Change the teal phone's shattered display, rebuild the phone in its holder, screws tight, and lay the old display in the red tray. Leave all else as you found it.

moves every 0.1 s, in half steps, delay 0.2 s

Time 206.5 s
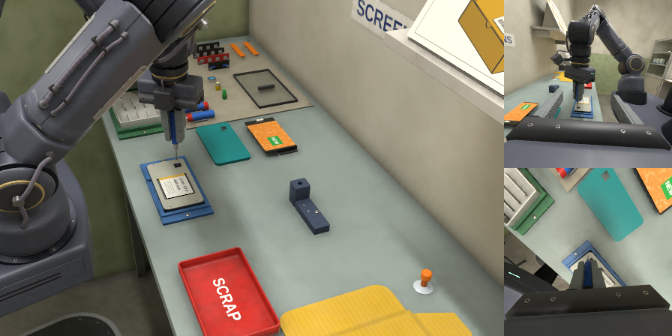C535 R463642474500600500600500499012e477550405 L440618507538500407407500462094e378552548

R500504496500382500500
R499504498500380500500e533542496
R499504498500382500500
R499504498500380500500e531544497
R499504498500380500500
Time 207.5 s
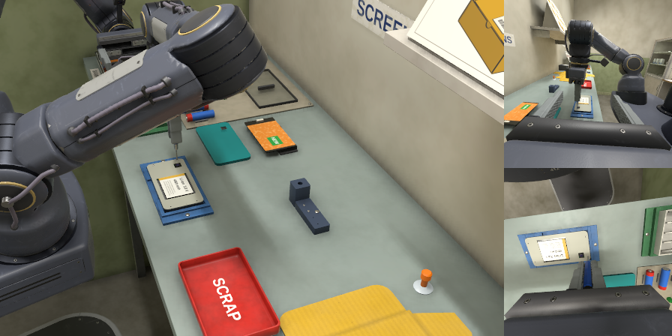C535 R463642474500600500462500593012e490568403 L440618507538500407407500462094e378552547

R499456498
R499416498
R499434496
R499478496
hold
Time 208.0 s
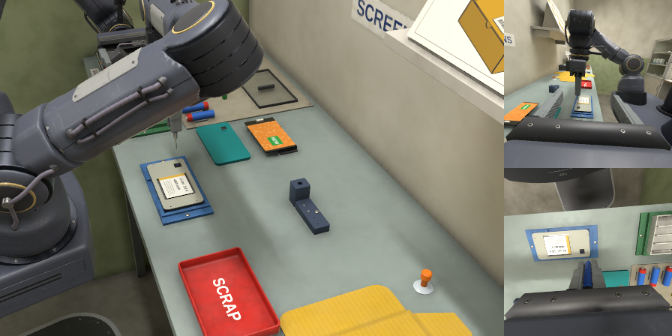C535 R463632474500600500461500592012e486562400 L440618507538500407407500462094e378552547

R500498500
hold
hold
hold
hold
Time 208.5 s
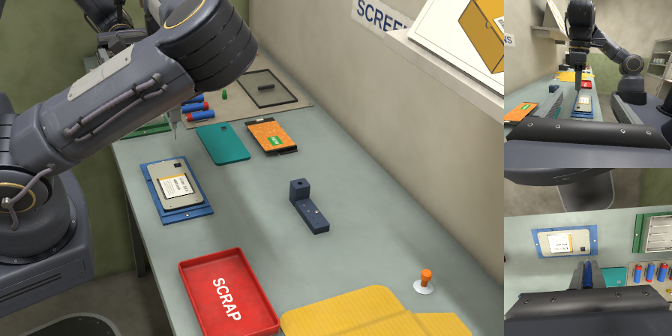C535 R463631474500600500461500592012e486562400 L440618507538500407407500462094e378552547

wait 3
R499500498500520500500
R499500498500542500500e495490498
R497500499500562500500
R497500499502580499500
R499504498502592499500e478472500
R499508498500596500500
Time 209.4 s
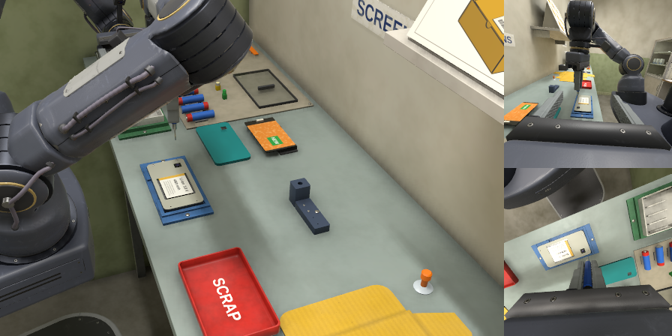C535 R463631474500600500505500600012e483557400 L440618507538500407407500462094e378552548

R499520498500592500500
R497530499500580500500
R497534499500562500500
R499532498500540500500e506506511
R499520498500520500500
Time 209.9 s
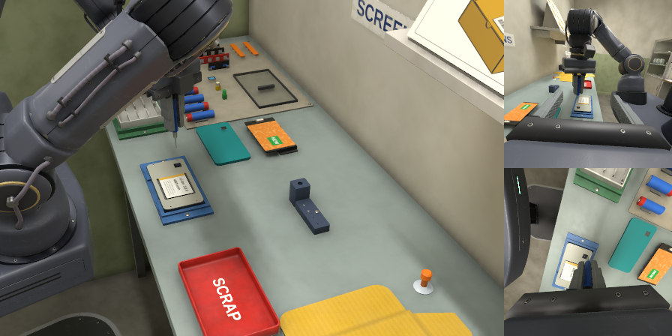C535 R463637474500600500574500567012e479552402 L440618507538500407407500462094e378552548

hold
hold
R497498499502500499500
hold
R499498498
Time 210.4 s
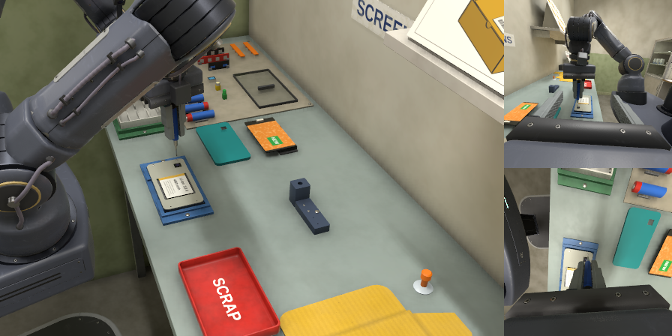C535 R463640474500600500580500560012e480553403 L440618507538500407407500462094e378552548

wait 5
R498502501
R498508501
R499508498
R499506498
R497506499
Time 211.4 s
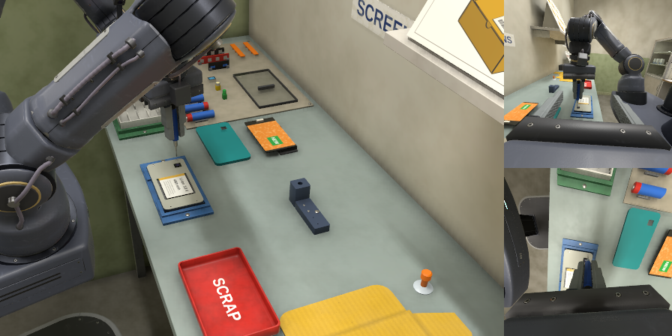C535 R463641474500600500580500560012e480553403 L440618507538500407407500462094e378552548

R497504499500508500500
R499502498500550500500
R499500498500594500500
R499502498500614500500e478476508
R497502499500616500500
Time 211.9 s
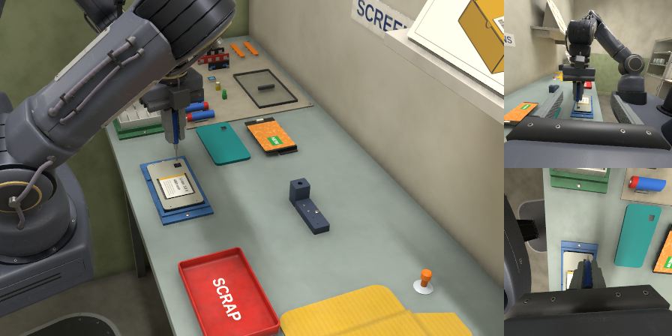C535 R463642474500600500593500538012e477551405 L440618507538500407407500462094e378552548

R497502499500616500500
R497502499500616500500
R499502498501618502500e478482508
R499502498501616502500
R497502499500618500500
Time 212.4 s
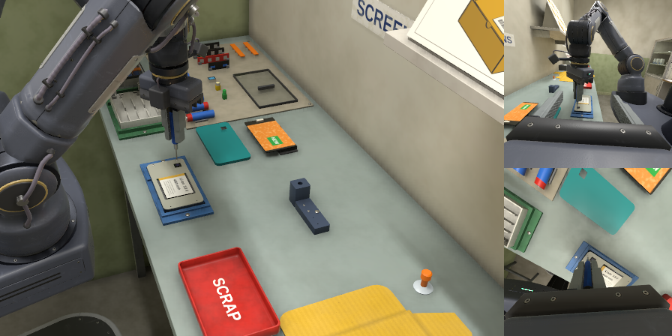C535 R463642474500600500575500434012e470544407 L440618507538500407407500462094e378552548

R497502499500616500500e477484513
R497502499500618500500
R497502499500616500500
R497502499500618500500e478486510
R497502499502618499500
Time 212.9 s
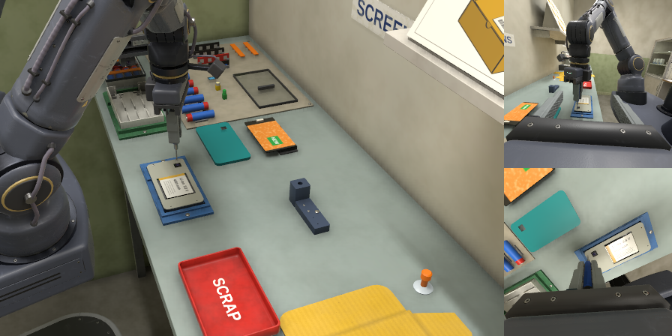C535 R463643474500600500474500403012e463539410 L440618507538500407407500462094e378552548

R497502499502618499500
R499502498500614500500
R499502498500590500500
R499502498500560500500
R497504499500548500500e465484522
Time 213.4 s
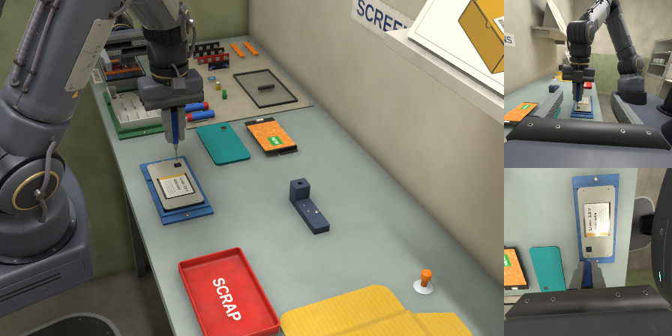C535 R463643474500600500403500477012e456535413 L440618507538500407407500462094e378552548

R497504499500544500500e436476539
R497502499500542500500e425476545
R499502498500528500500
hold
Re494500507
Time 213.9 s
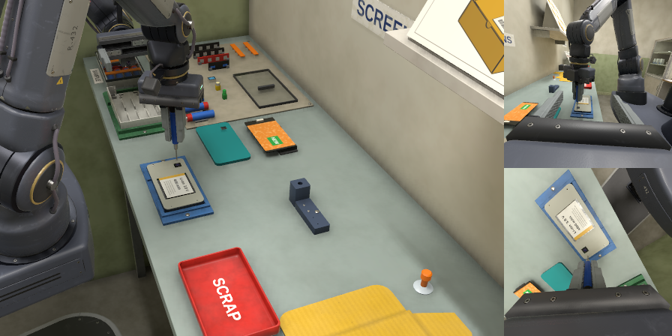C535 R463643474500600500402500521012e443530420 L440618507538500407407500462094e378552548

hold
hold
R499502496502450499500e499500503
R499502496502400499500
R499502496499380498500
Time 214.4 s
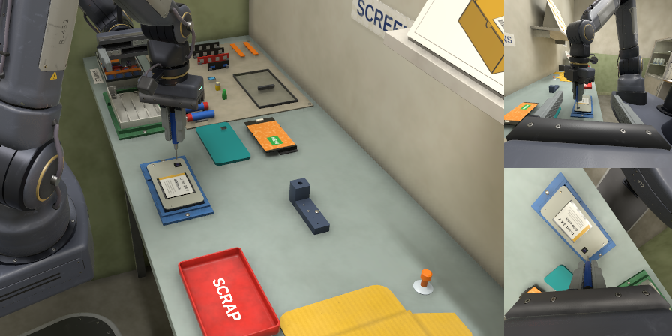C535 R463643474500600500402500519012e442530421 L440618508538500407407500462094e378552548

R499504496500380500500
R499504496500380500500
R499504496500380500500
R499504496498380501500
R499504496498378501500
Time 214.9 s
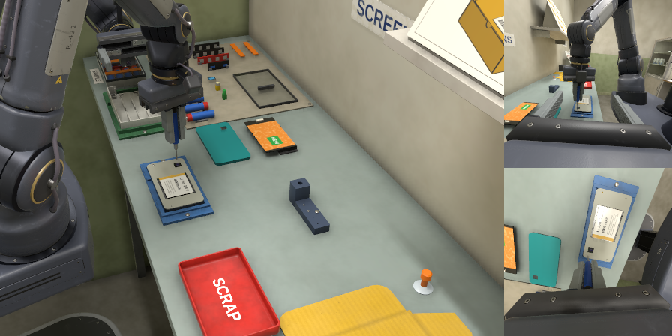C535 R463643474500600501438501421012e448532417 L440618507538500407407500462094e378552548

R499504496500380500500
R499504496500382500500
R499504496500380500500
R499504496500380500500e533516490
R499504496499378498500
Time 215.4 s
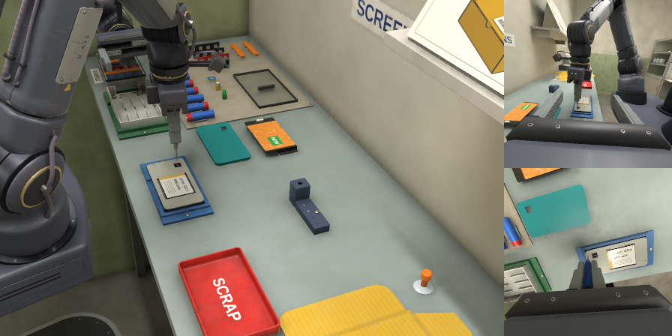C535 R463642474500600501543501410012e454534414 L440618507538500407407500462094e378552548

R499504496499378498500
R499504496498382501500
R499504496498380501500
R499504496500378500500
R499504496500378500500
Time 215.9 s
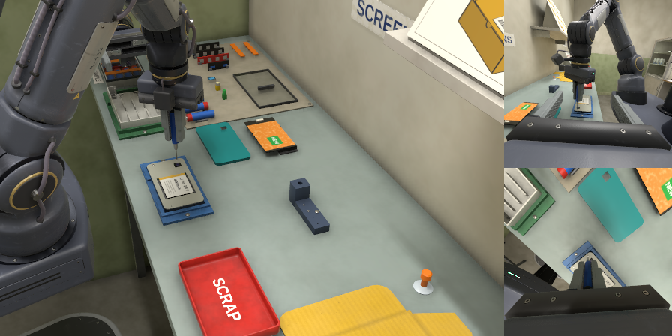C535 R463642474500600500600500499012e461538411 L440618508538500407407500462094e378552548

R499504496500382500500
R499504496500380500500e535526491
R499504496499378498500
R499504498500378500500
R499504498500378500500
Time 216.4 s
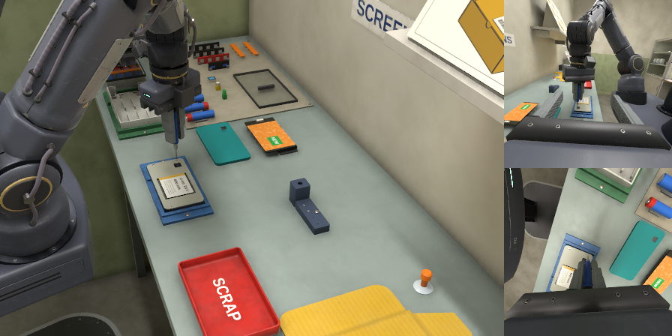C535 R462642474500600500545500589012e469543407 L440618507538500407407500462094e378552548

R499504498500388500500
R499504498500430500500
hold
hold
hold
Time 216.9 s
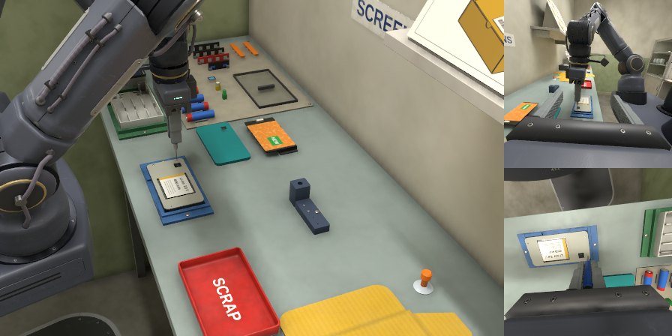C535 R462642474500600500461500592012e474547406 L440618507538500407407500462094e378552548

R499456496
R499416496
R499432496
R499476498500498500500
R500496500
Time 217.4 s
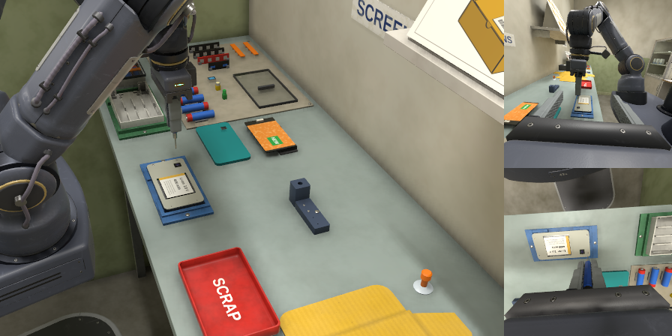C535 R462632474500600500460500592012e469543401 L440618507538500407407500462094e378552548

hold
hold
hold
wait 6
R499500498500520500500
R499500498500542500500
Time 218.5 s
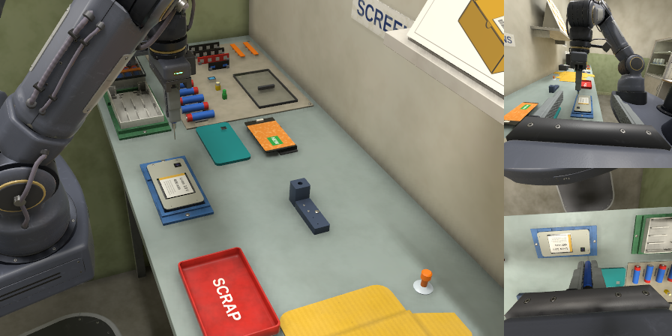C535 R462631474500600500459500591012e469543401 L440618507538500407407500462094e378552548

R499500498500562500500
R499502498500580500500
R497504499500592500500
R499508498500596500500e489494511
R499520498500592500500
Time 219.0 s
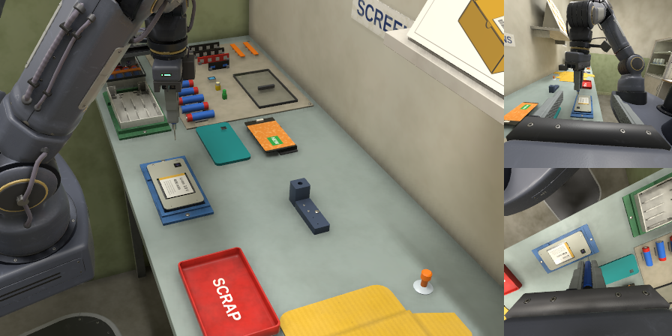C535 R463631474500600500513500599012e465539403 L440618507538500407407500462094e378552548

R499530498500580500500
R497534499500562500500
R499532498500542500500
R499520498500522500500
hold
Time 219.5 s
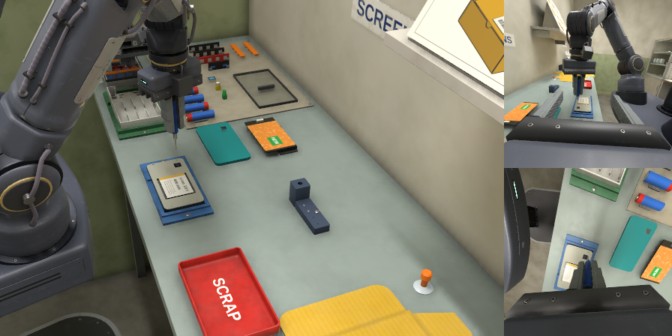C535 R462638474500600500576500565012e464539407 L440618507538500407407500462094e378552548

hold
hold
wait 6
R499504498
R500508500
R498508501
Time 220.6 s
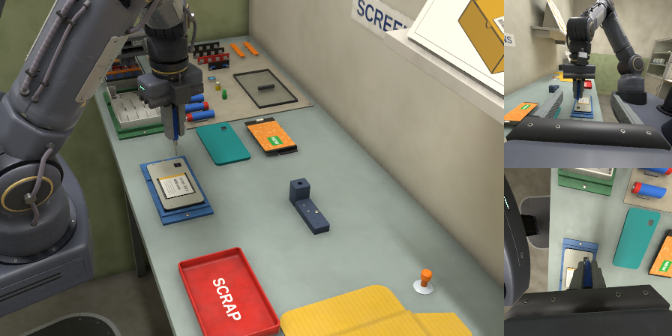C535 R463640474500600500580500560012e465540408 L440618507538500407407500462094e378552548

R497506499
R499504498
R499502498500508500500
R499502498500550500500
R499502498500594500500
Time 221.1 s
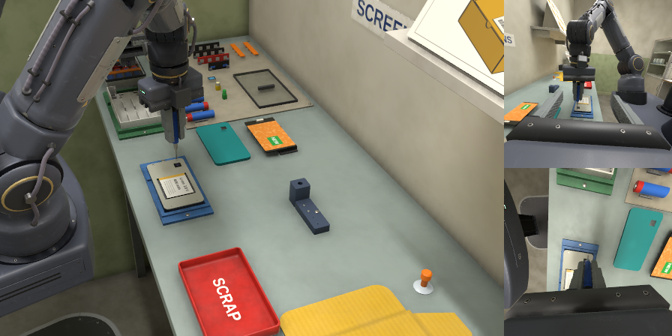C535 R463642474500600500580500560012e465540409 L440618507538500407407500462094e378552548

R499502498499612498500
R499502498499616498500
R499502496500618500500
R499504496500620500500
R499504498500620500500
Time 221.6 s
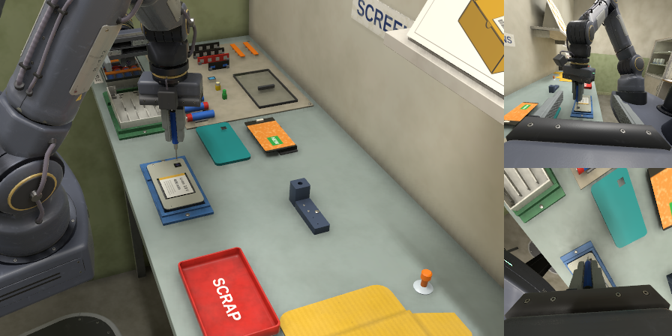C535 R463642474500600500596500474012e459536412 L440618507538500407407500462094e378552548

R499504498500618500500e483492513
R499504498500618500500
R499504498500616500500
R499504498500616500500
R497504499500620500500
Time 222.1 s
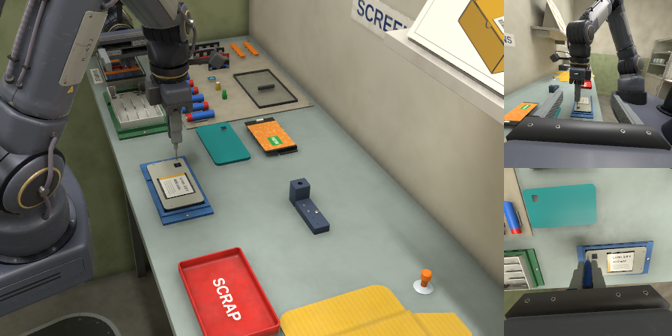C535 R463643474500600500518500402012e453533415 L440618507538500407407500462094e378552548

R497504499500618500500
R497504499502618499500
R499504498502618499500
R499504498500618500500e480496516
R499504498500616500500
